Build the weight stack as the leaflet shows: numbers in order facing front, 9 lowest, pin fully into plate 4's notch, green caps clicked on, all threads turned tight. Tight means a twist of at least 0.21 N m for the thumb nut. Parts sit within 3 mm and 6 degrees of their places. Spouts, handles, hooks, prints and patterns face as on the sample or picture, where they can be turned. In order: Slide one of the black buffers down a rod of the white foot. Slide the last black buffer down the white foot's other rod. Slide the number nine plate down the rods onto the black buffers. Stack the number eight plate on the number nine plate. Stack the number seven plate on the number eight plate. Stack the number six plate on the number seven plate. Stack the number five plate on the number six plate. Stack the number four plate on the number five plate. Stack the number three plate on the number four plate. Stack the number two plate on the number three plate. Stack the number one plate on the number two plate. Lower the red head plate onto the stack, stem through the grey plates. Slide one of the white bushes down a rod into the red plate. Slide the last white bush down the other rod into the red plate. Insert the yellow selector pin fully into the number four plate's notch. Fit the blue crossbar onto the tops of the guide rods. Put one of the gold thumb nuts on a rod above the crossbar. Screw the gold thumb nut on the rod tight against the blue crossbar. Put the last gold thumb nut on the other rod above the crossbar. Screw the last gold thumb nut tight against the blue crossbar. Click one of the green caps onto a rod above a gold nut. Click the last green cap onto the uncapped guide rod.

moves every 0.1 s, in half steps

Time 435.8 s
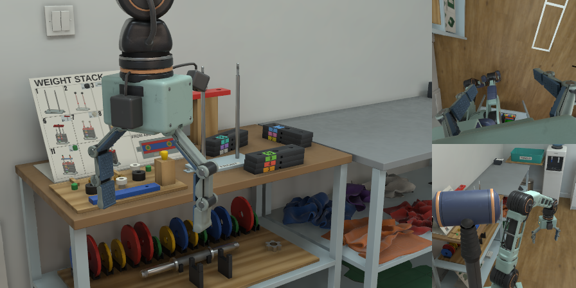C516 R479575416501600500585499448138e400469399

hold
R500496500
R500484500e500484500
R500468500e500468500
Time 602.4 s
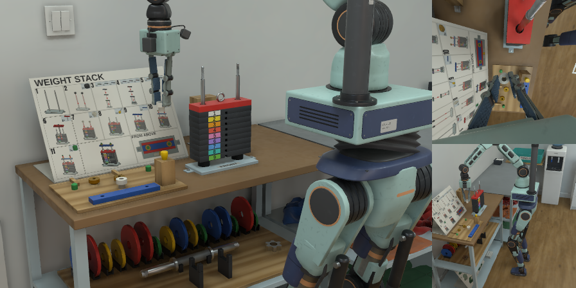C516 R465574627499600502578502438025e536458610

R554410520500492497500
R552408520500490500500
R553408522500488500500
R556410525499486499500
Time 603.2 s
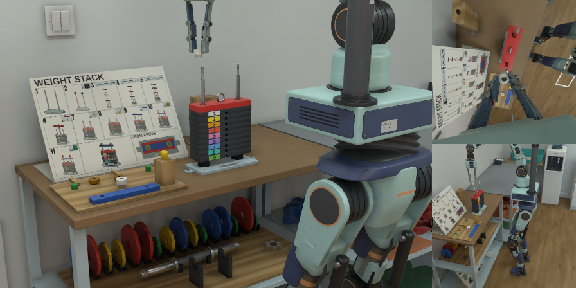C516 R491542639498600501588502453025e563441598

R525500515500496497500
R512502508500498497500
hold
hold
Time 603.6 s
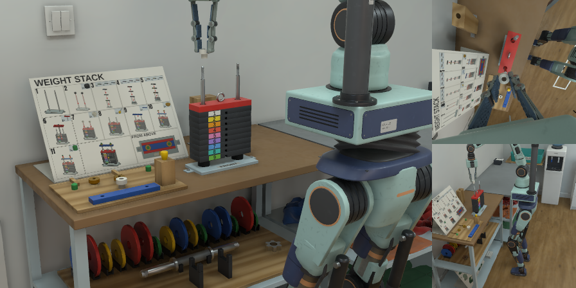C516 R493543640499600501589501454025e565441598

R500500500
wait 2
R495514488
R491528478
R492542483
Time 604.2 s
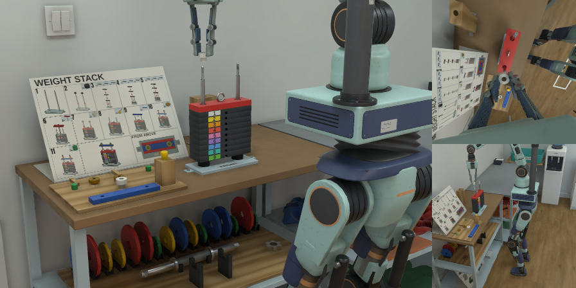C516 R492546638499600501589501454025e564441598

R499548493e492508521
R500546500
R501540501
R499530499
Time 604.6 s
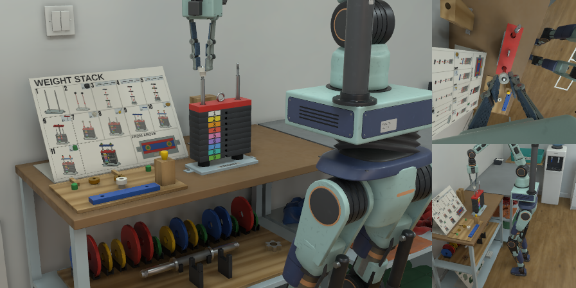C516 R492555637499600501589501454025e562443602

R500522500
R500510500
R500502500
R500500500
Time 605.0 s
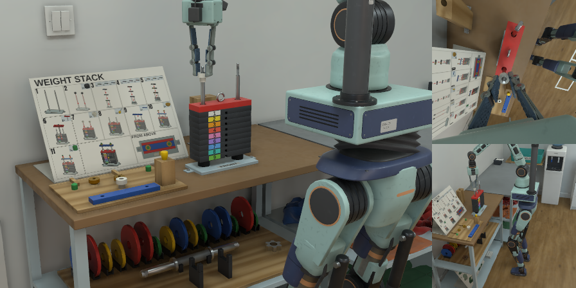C516 R492558637499600501589501454025e561443603

hold
R500504500
R500522500
R500546500
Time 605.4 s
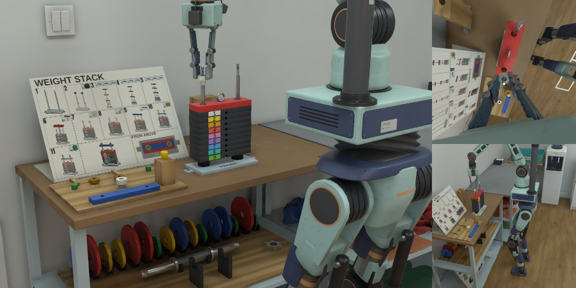C516 R492562637499600501589501454025e560444604

R500566500
R500572500
R500554500
R500532500
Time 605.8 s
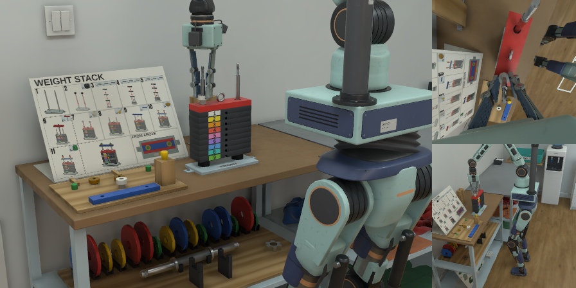C516 R492575637500600501589501454025e555448610

R501514499
R501506499
hold
R500504500
R500506500
R500512500
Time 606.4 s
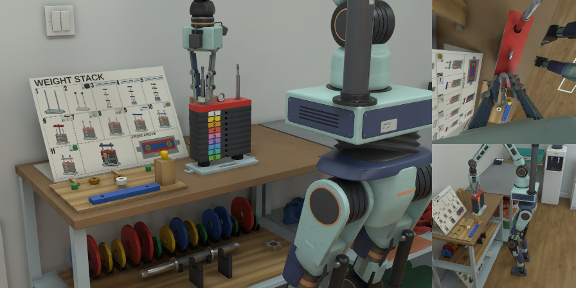C516 R492576637499600501589501455025e554449610

R500518500
R500522500
R500522500
R500522500
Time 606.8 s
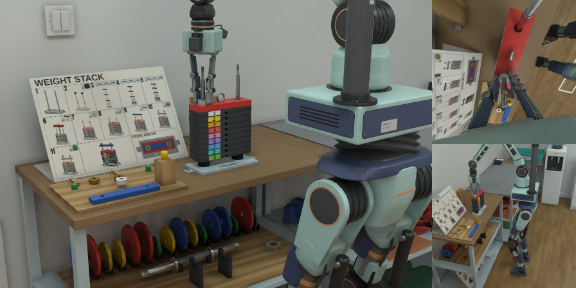C516 R492578637499600501589501455025e553449611

R500526500
R500526500
hold
hold
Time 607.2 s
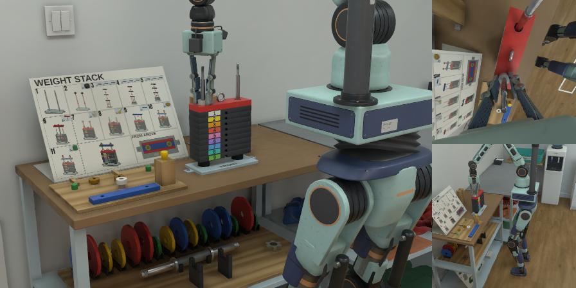C516 R492578637499600501589501454025e552450611

R500516500
R500510500
R500506500
R500500500
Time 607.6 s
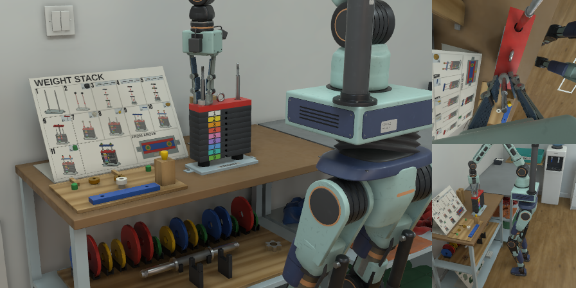C516 R492578637500600501589501454025e553450611

hold
hold
R500500500500500500523
hold
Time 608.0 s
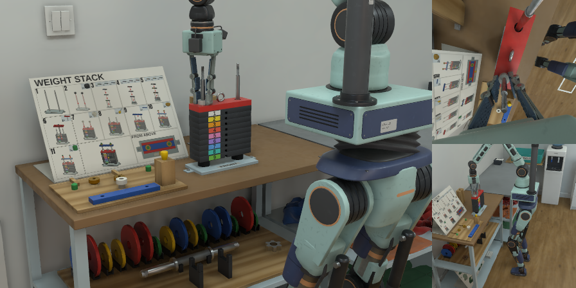C516 R492578637500600501589501454025e553450611

hold
R500500500
hold
hold
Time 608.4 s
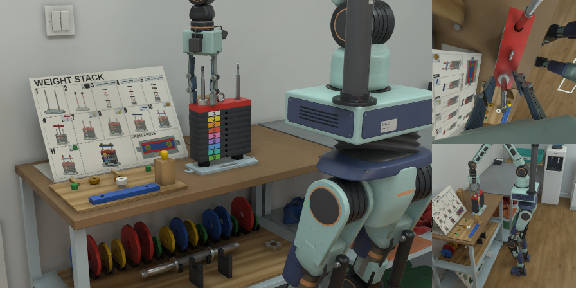C516 R492578637500600501589501454048e553450611

R496490493
R488472481500498500500
R470466459499494501500
R449480436499490501500e486500485
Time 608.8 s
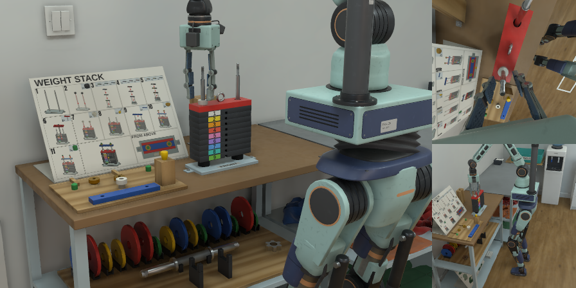C516 R489574632499600500590501456048e553448608

R432500424499488501500e465512494
R424520424499484501500e446524498
R422534431499482501500e435534503
R424548439500482500500e429544506
